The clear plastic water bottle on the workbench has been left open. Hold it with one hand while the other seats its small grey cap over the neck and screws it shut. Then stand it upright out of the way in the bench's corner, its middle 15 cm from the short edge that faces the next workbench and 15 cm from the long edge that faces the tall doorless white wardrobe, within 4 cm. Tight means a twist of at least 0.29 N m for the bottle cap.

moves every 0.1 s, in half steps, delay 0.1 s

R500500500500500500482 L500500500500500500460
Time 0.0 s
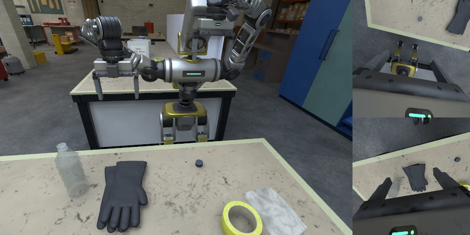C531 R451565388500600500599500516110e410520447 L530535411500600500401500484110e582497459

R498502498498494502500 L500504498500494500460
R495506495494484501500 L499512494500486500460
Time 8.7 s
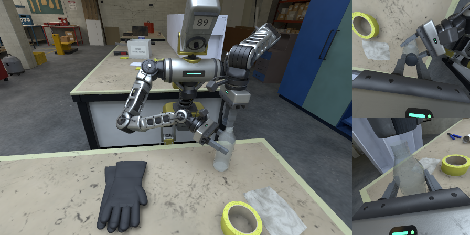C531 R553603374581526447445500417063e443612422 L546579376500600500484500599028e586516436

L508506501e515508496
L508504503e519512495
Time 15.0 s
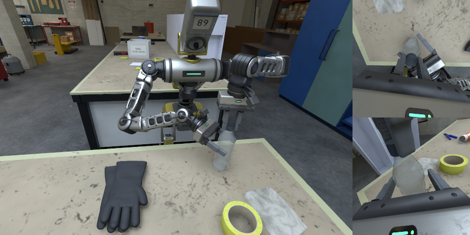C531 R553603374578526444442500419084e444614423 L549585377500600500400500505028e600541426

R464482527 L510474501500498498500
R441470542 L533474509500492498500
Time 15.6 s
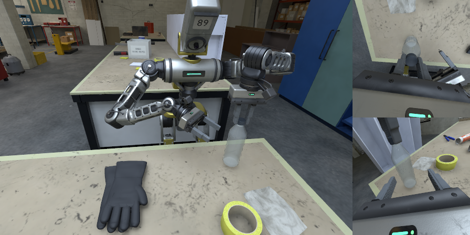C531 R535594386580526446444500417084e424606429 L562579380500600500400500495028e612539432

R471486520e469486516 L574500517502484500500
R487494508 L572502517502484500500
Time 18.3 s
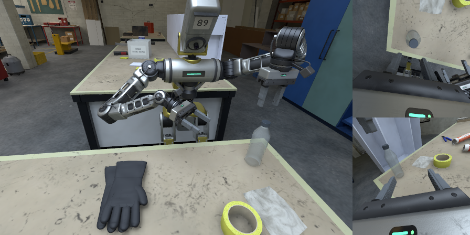C531 R529592390580526446444500417084e420605431 L583567391500600500402500479050e624534446

hold
hold
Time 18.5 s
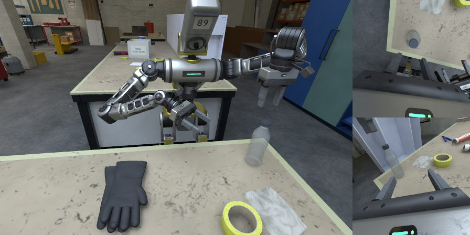C531 R529592390580526446444500417084e420605431 L583567391500600500402500479050e624534446

hold
hold
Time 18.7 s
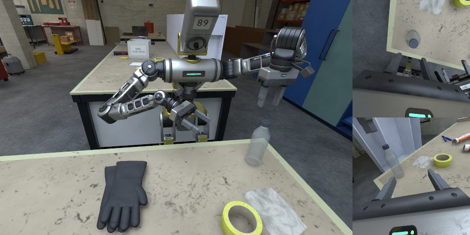C531 R529592390580526446444500417084e420605431 L583567391500600500402500479050e624534446

done
